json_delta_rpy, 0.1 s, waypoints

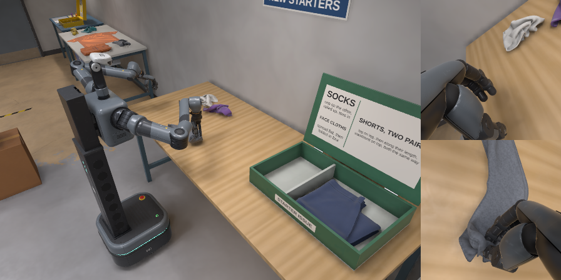R 470 -247 66, -26 -49 -84, 38 75 -55, 0, tips 16 42 121, 24 56 124, 6 58 124, -13 51 121. L 495 343 184, 0 0 -100, -100 -8 0, 47, tips 16 -15 124, 26 -78 125, 6 -78 124, -15 -78 121. Base. Camera -363 -1563 1076, 48 67 -56, 79 -61 -6

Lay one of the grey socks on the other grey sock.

{"right": {"position": {"x": 10.1, "y": 23.5, "z": -2.3}, "rotation": {"roll": -10.6, "pitch": 5.5, "yaw": -0.3}, "thumb": {"thumb_x": 5.9, "thumb_y": 31.4, "thumb_z": -18.5}, "index": {"index_x": -2.0, "index_y": -21.7, "index_z": -10.8}, "middle": {"middle_x": 0.0, "middle_y": -13.3, "middle_z": -6.2}, "ring": {"ring_x": -0.2, "ring_y": 0.9, "ring_z": 0.0}}, "left": {"position": {"x": 0.5, "y": -0.1, "z": -0.6}, "rotation": {"roll": -0.1, "pitch": 0.1, "yaw": -0.4}, "thumb": {"thumb_x": 0.1, "thumb_y": -0.4, "thumb_z": 0.0}, "index": {"index_x": 0.2, "index_y": -0.1, "index_z": 0.0}, "middle": {"middle_x": 0.0, "middle_y": -0.3, "middle_z": 0.0}, "ring": {"ring_x": 0.3, "ring_y": -0.2, "ring_z": 0.0}}, "base": {"forward": -0.1, "left": 0.0, "turn_left": 0.0}}
